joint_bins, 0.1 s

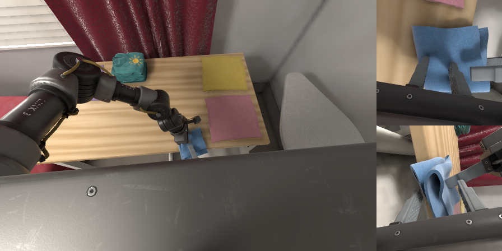R joints -32 -4 -29 87 14 18 -100, 306 -39 862, 94 23 -26, 25 6 97, 65. L joints 69 3 -125 92 -33 -19 77, 373 -34 877, -2 -34 -94, -100 7 0, 36. Torso joints 944. Base. Camera 109 -5 1616, 40 -4 -91, -9 -100 0

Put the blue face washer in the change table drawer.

127 129 128 129 128 128 128 106 128 128 128 128 128 128 128 84 128 128 128 128
